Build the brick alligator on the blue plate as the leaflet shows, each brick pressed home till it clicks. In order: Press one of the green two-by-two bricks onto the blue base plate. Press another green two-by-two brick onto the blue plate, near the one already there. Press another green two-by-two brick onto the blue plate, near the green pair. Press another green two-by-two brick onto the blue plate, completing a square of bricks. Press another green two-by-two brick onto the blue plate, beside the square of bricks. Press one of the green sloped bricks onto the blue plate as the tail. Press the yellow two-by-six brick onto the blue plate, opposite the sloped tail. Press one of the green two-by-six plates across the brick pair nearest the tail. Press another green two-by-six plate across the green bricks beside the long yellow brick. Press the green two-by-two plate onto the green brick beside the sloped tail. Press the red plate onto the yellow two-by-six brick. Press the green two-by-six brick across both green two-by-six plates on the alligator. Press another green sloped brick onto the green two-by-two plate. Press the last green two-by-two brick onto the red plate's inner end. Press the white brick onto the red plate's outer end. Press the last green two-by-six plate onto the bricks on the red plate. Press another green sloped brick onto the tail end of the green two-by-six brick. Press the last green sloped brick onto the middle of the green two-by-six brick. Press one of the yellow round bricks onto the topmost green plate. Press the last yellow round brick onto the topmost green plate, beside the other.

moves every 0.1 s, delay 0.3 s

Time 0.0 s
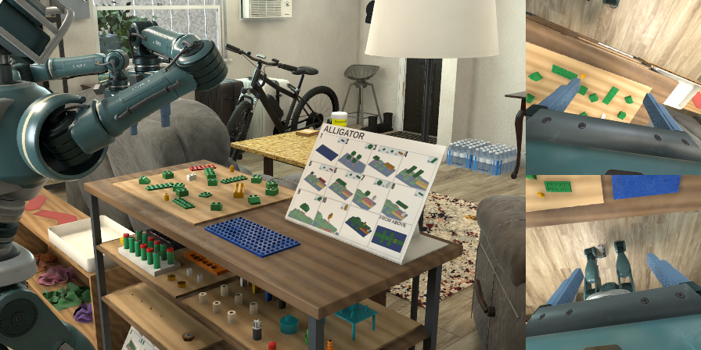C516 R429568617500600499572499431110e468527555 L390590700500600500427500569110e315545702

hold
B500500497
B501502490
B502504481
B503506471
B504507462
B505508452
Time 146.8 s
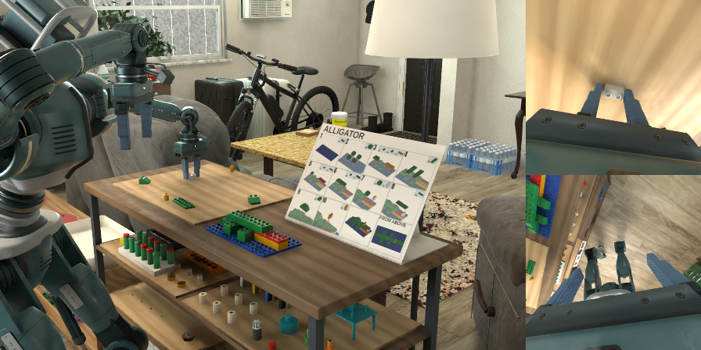C516 R431568560500600499482499402110e400526494 L435642752500600500430500429033e364567736

L500499499
L501494498
L503489494
L509486481e501501500
L516486467500501500500e507502501
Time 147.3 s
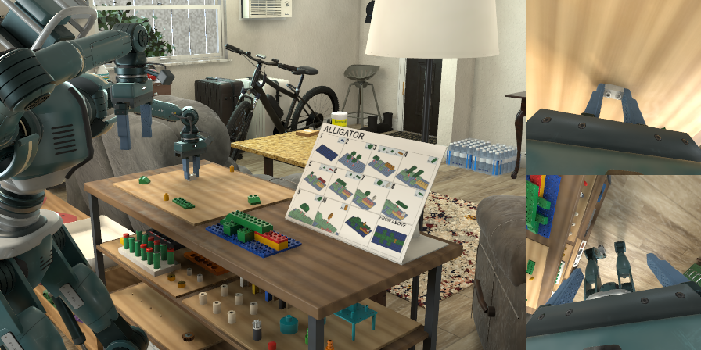C516 R431568560500600499482499402110e400526494 L435642752500600500430500429030e364567736

L521488457e515500502
L522492453500501501500e521497503
L523494451e526497502
L523495451500501500500e529499501
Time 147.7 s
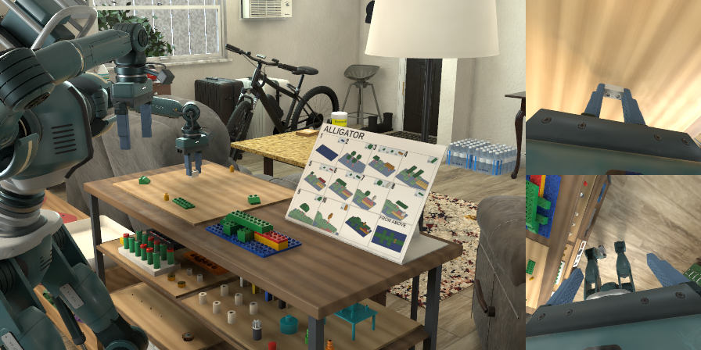C516 R431568560500600499482499402110e400526494 L439637744501600500430500429030e365567736

L523494451
L522496452500501500500
L523495452499502500500
L524495451
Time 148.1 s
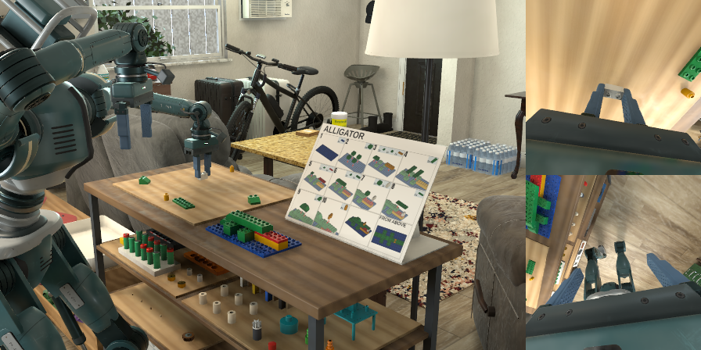C516 R431568560500600499482499402110e400526494 L449633723500600500429500430030e376566737

L523495451
L523495451500501500500
L523494451
L523494451500501499500
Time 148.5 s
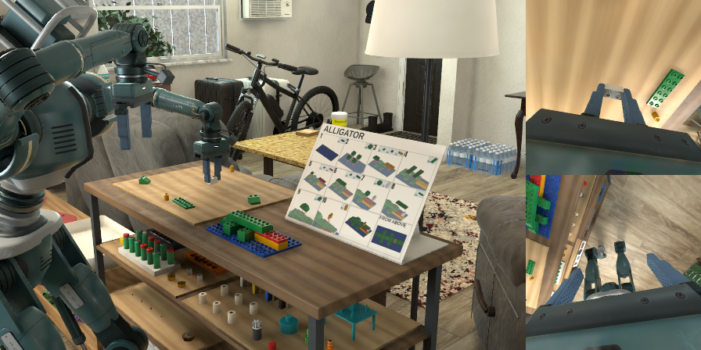C516 R431568560500600499482499402110e400526494 L459631702500600500427500431030e393563736

L523495452500502499500e543491476
L523495452e543492473
L523494452e540495471
Re501502499 L523495451499501500500e538495467
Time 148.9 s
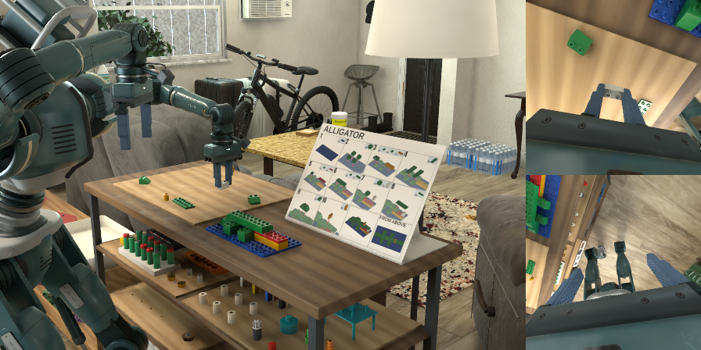C516 R431568560500600499482499402110e400526494 L469629680500600500426500432030e412561729

L523495452
L523494451500501500500
L522494451500502500500
L523495451
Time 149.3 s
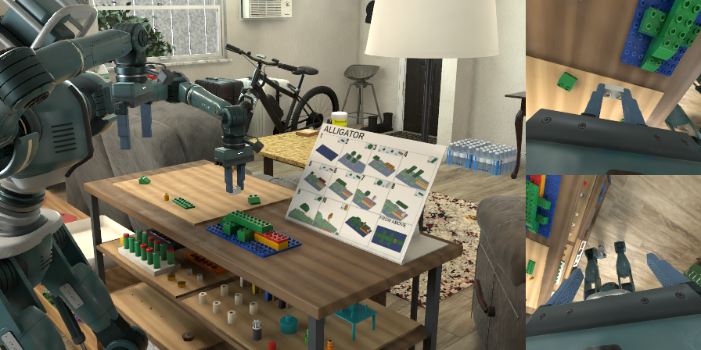C516 R431568560500600499482499402110e400526494 L479627660500600500425500434030e430558716

L523495451
L523495452500501499500
L523494451
L523495451499501499500
